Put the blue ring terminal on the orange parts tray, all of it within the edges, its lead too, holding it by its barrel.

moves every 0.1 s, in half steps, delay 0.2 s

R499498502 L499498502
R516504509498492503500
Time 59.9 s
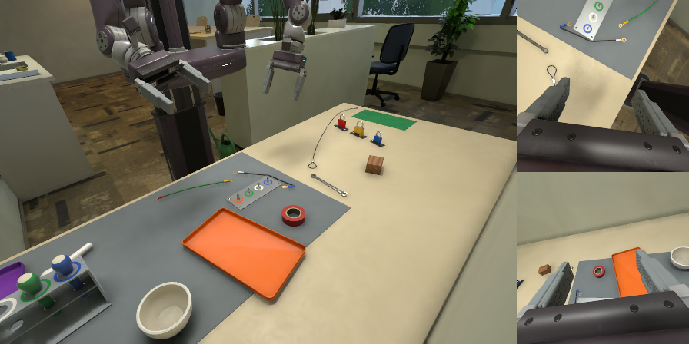C533 R463537382575543450440515422094e413450440 L514562455472593476414487549094e504453501

R539516520498482508500
R561530530499472513500
R580540538496462519488
R584548543495458520500
R584556543495456520489
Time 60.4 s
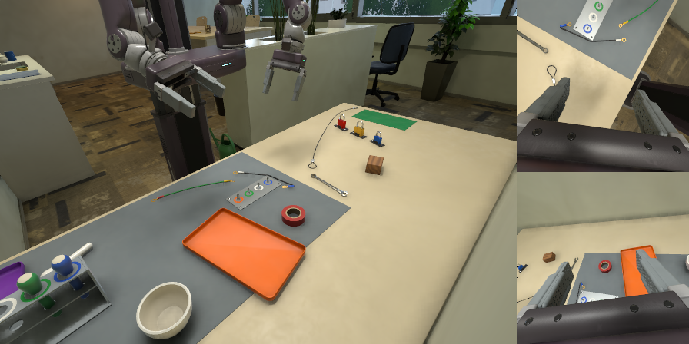C533 R473542387579548462452510413083e417452437 L514561455472593476414487549094e504453501

R579562542497456521500
R578568541497454521490
R572572538495456520500
R569574536495456520490
R565576536495456520500
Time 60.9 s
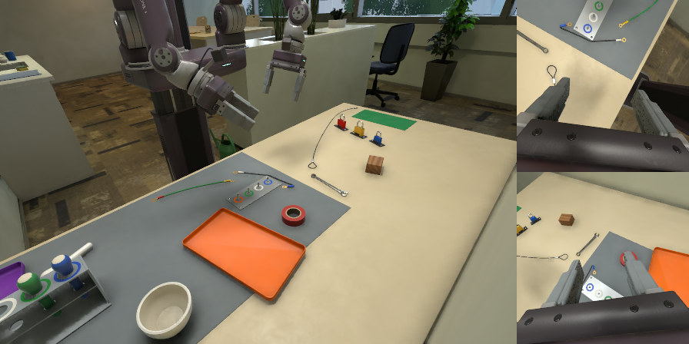C533 R495560398577563494492500400061e432461430 L514561455472593476414487549094e504453501

R558580535495456520497
R551582531495458520500
R545582530495460520500
R535570524496468516500
R525550516498482508500
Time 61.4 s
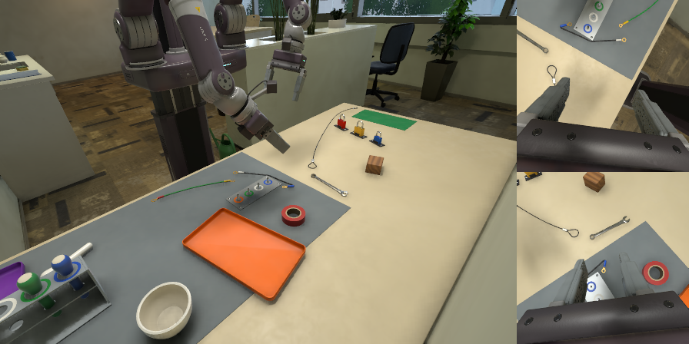C533 R511582407560577520533499406048e450477423 L514562455472593476414487549094e504452501

R513530510498492503500
R503510504
hold
R499498502500500500500
R499500502
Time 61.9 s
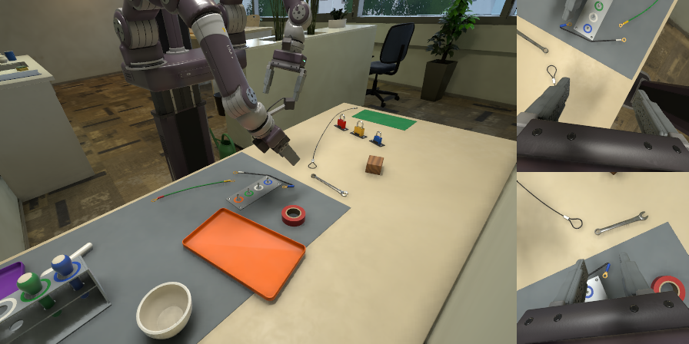C533 R516592410552581526545500411048e458488422 L514561455472593476414487549094e504452502

hold
R499504502 L499504502
R499516502e501518498 L498518503e501520498
R499532502e501534498 L499534502e501536498
R497546501e501548498 L499546502e504546497
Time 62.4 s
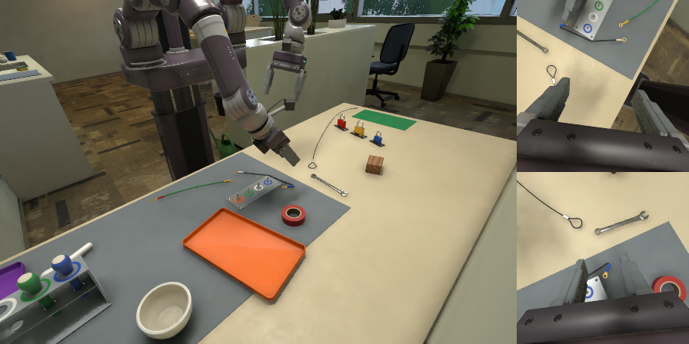C533 R516593410552581526545500411048e458489422 L514562455472593476414487549094e504453501

R499546502e501548498 L499546502e505546496
R499540502e501542498 L499540502e501542498
R499536502e500540500 L499536502e500540500
R499532502e500538500 L499534502e500538500
R499524502e499530502 L499524502e498532503
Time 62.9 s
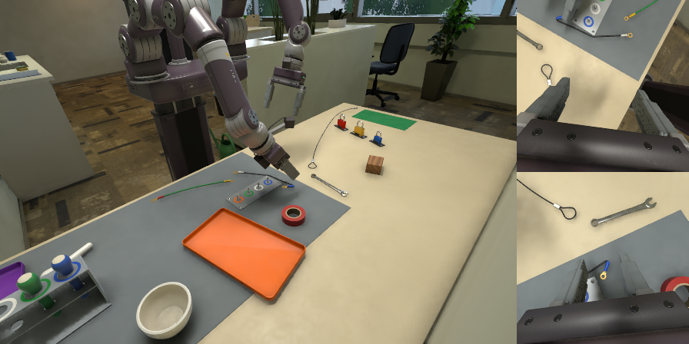C533 R516606410552581526545500411048e458500422 L514575455472593476414487549094e505464501

L499508502e497516505
hold
hold
hold
hold
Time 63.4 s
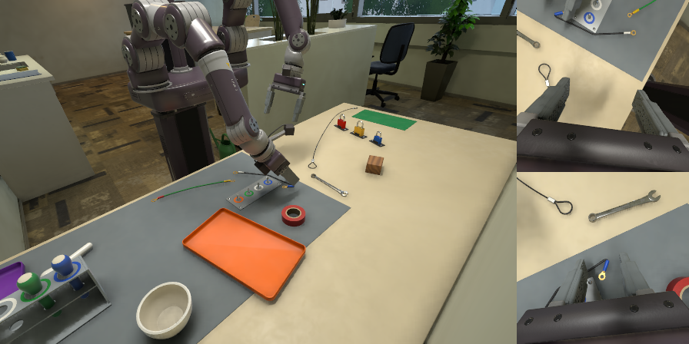C533 R516610410552581526545500411048e458506422 L514579455472593476414487549094e504470502

R502512501500500500471
R506522501500502500500
R503524502
R502520501
R499514502
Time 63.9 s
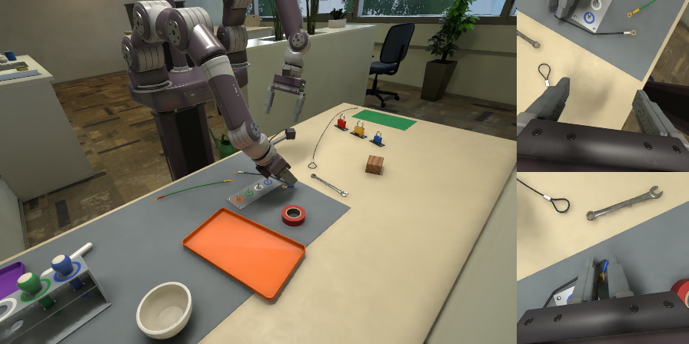C533 R517613410552581526545500410019e459508422 L514579455472593476414487549094e504470502

R499508502
hold
hold
hold
R497500501500500500481
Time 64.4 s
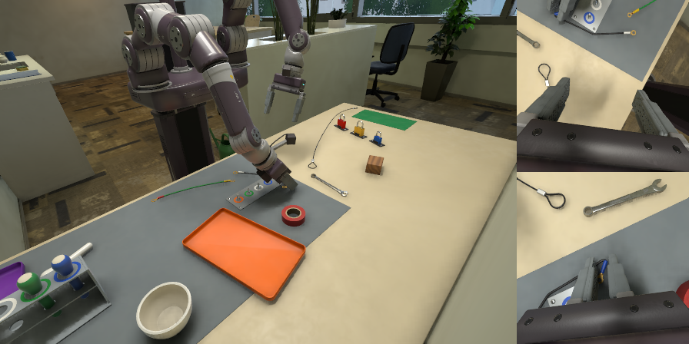C533 R517616410552581526544500410019e459512422 L514579455472593476414487549094e504470502

hold
R499498502
hold
hold
hold
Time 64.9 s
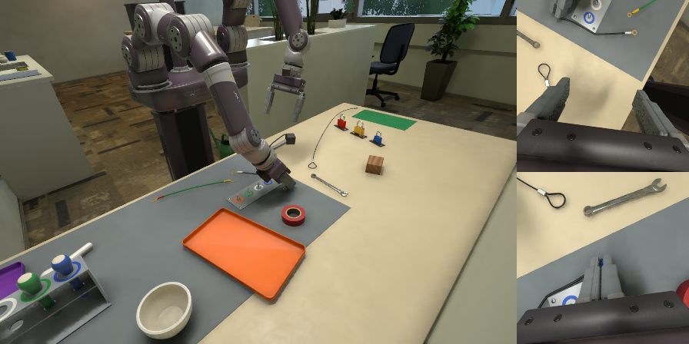C533 R517616409552581526544500410005e459512422 L514579455472593476414487549094e504470502

R499484502
R499466502
R499448502
R497432501500500500500
R497412498500504500500
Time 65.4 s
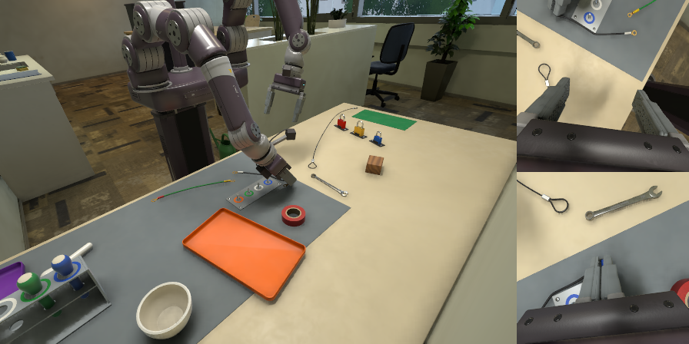C533 R517612410552581526544500410005e459509422 L514579455472593476414487549094e504470502

R497398496500508500500
R496392491500514500500
R493392484498520499500
R489398475498526499500
R486400464498530499500
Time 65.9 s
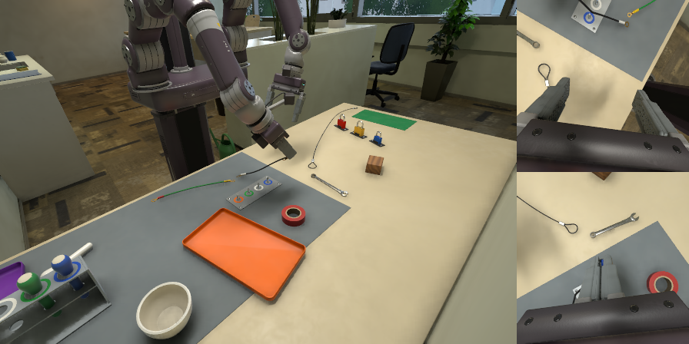C533 R517586407555581520536499407005e454489427 L514579455472593476414487549094e504470502

R479410452499530497500
R472422440499532497500
R465434428498532499500
R459448417498532499500
R455462408497534496500
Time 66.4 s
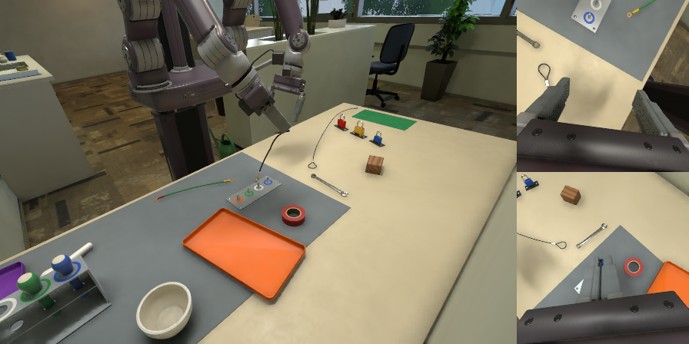C533 R511562395560580502508497400005e443471433 L514579455472593476414487549094e504470502

R453476405497534496500
R451488404497532496500
R450496401497532498500
R450502401498534499500
R450506405499532497500
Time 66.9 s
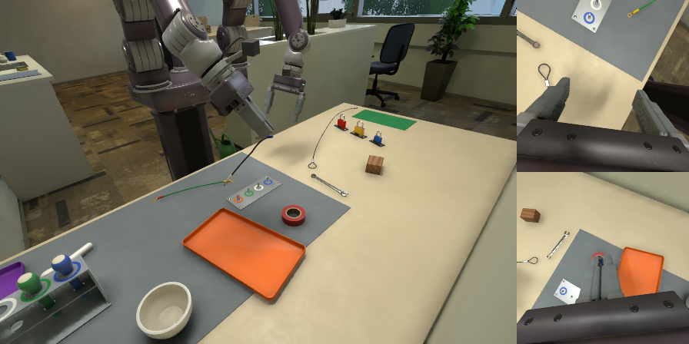C533 R499556369560579483478496403005e436470428 L514579455472593476414487549094e504470502

R456508418499528497500
R464510434498524499500
R473508450498518499500
R482504467498512499500
R491500483498508499500
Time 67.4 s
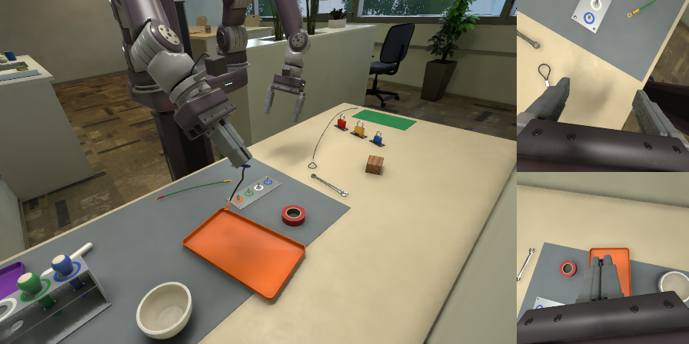C533 R489558346555578469454497411005e432476418 L514579455472593476414487549094e504470502

hold
R498498503
hold
hold
R501498503
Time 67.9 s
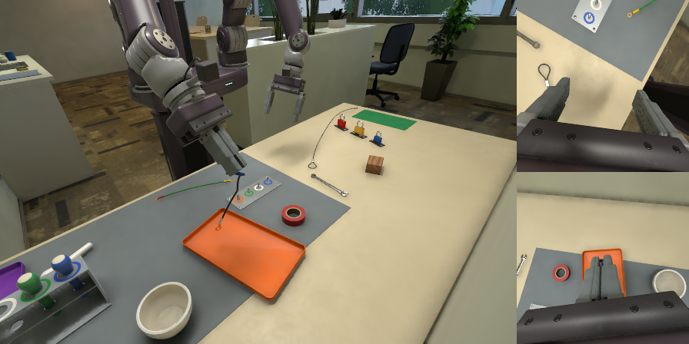C533 R487559342553577466450496414005e432477416 L514579455472593476414487549094e504470502

hold
hold
hold
hold
hold
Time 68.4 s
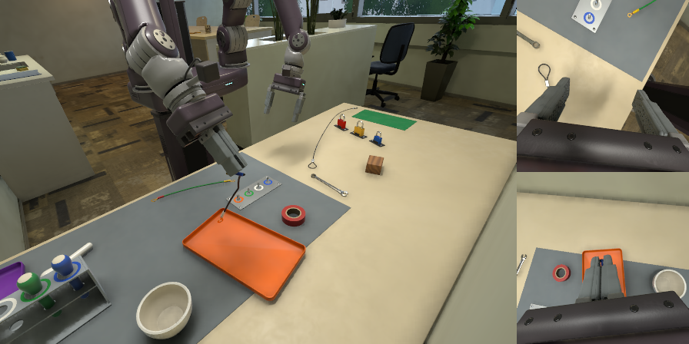C533 R487559342553577466450496413005e432478416 L514579455472593476414487549094e504470502

hold
hold
hold
hold
hold
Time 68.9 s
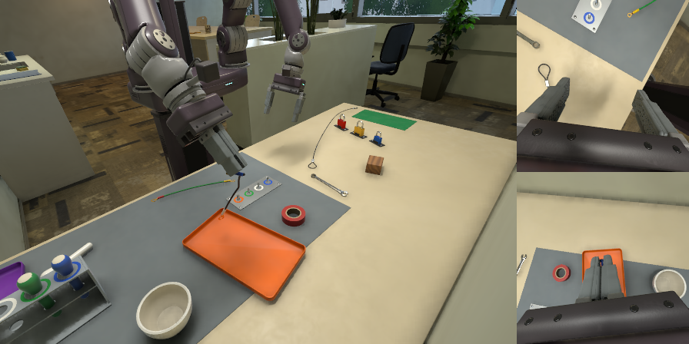C533 R487559342553577466450496413005e432478416 L514579455472593476414487549094e504470502

hold
hold
R502514501502500501500
R506532497
R510546490502502501500
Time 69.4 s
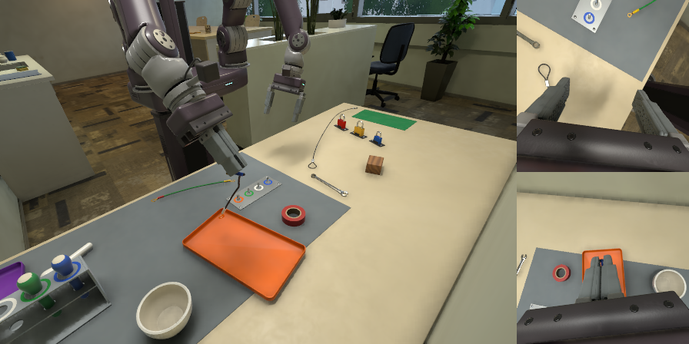C533 R487559342553577466450497414005e432478416 L514579455472593476414487549094e504470502

R512558486503504502500
R514570480505504503500
R515576477505504503500
R515578477505504503500
R515578477503504502500
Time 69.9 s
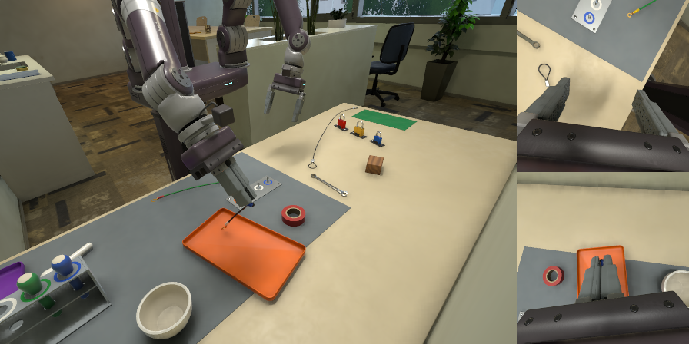C533 R490575338551580469448499414005e436489410 L514579455472593476414487549094e504470502

R512578479502504501500
R511580481502504501500
R511578485
R509578489
R504568493
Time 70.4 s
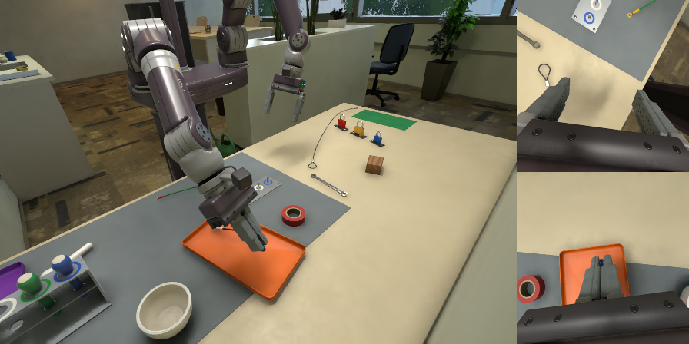C533 R494598332548583471446502416005e440512403 L514579455472593476414487549094e504470502

R502554497
R500538500
R499526502
R499512502
hold
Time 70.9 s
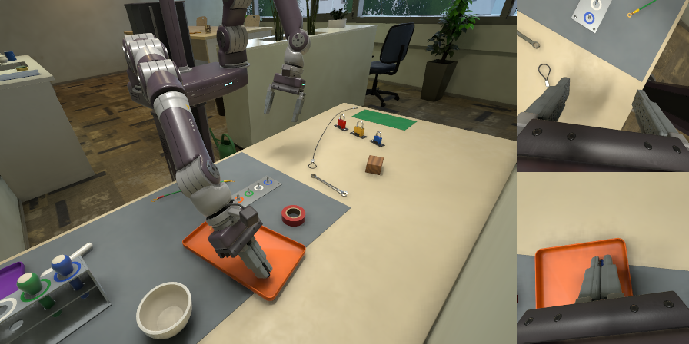C533 R495614330548583471446502416005e441532402 L514579455472593476414487549094e504470502

hold
hold
hold
hold
R500496504
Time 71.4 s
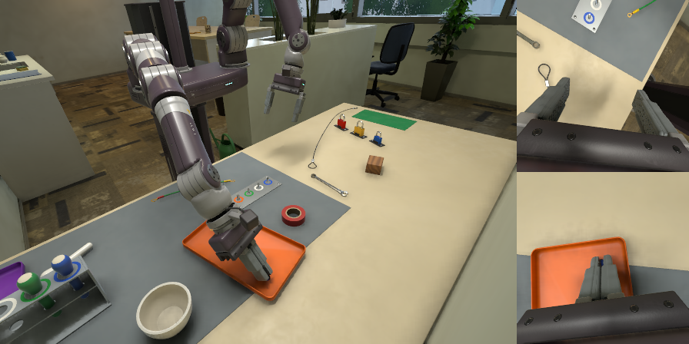C533 R495615330548583470445501416005e441535402 L514579455472593476414487549094e504470502

R499494506
hold
hold
hold
hold
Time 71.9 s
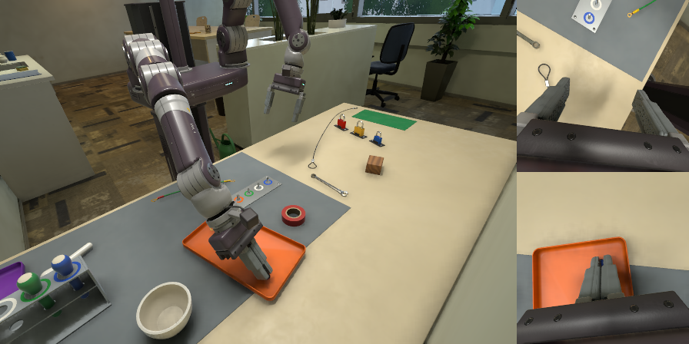C533 R495615330548583470446501416005e441533402 L514579455472593476414487549094e504470502

R498496503500500500512
hold
hold
hold
R497486505
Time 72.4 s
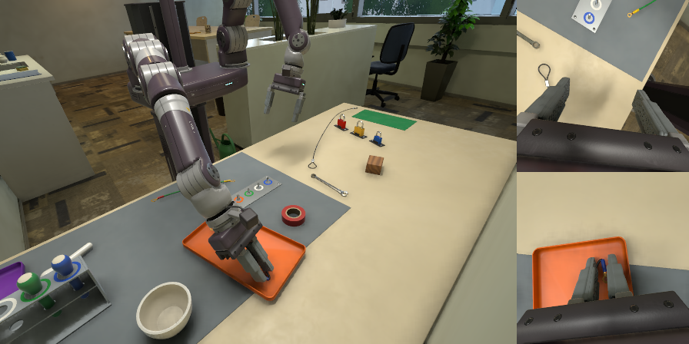C533 R495615330548583470446501416017e441533402 L514579455472593476414487549094e504470502

R493462508
R485434510499500502540
R471414518499500502540
R457404524500500500540
R444408530502500501540
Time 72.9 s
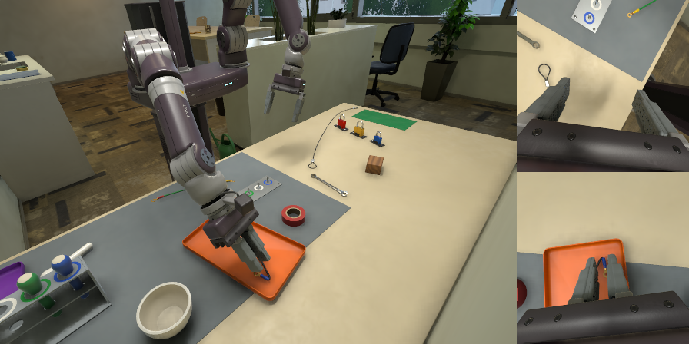C533 R493605331547583470445501416031e441523402 L514579455472593476414487549094e504470502

R440422533502498501537
R444438530502498501500
R459460523
R481482513
hold
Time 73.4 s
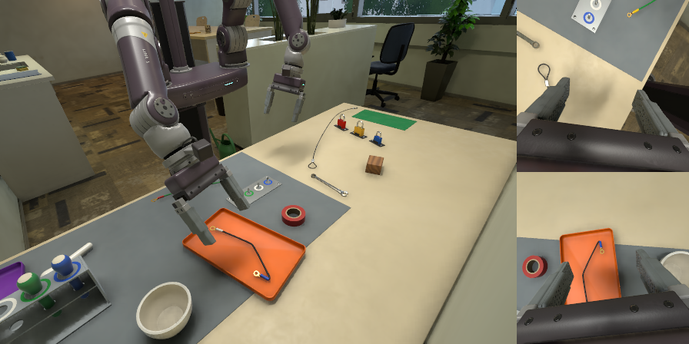C533 R479584338548582469445500416094e432495406 L514579455472593476414487549094e504470502

hold
hold
hold
hold
hold
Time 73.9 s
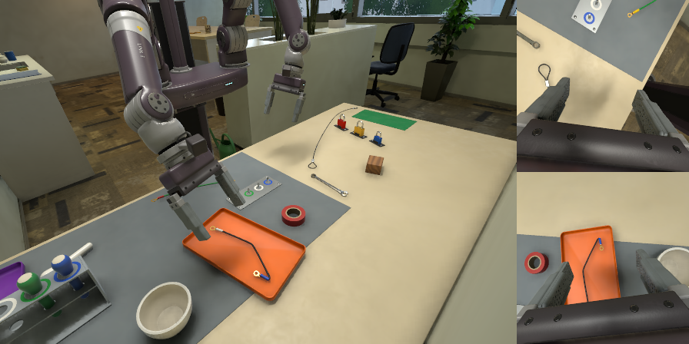C533 R478584339548583470446501416094e431492407 L514579455472593476414487549094e504470502

hold
hold
hold
hold
hold
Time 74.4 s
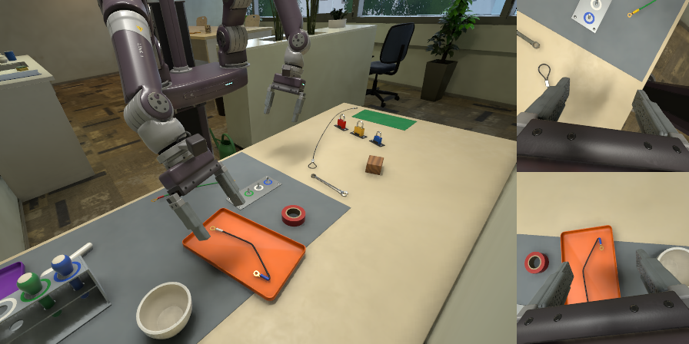C533 R478584339548583470446501416094e431492407 L514579455472593476414487549094e504470502

hold
hold
hold
hold
hold
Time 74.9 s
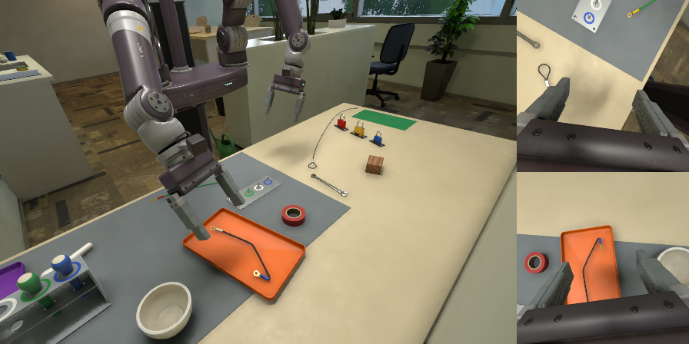C533 R478583339548583470446501416094e431492407 L514579455472593476414487549094e504470502

done
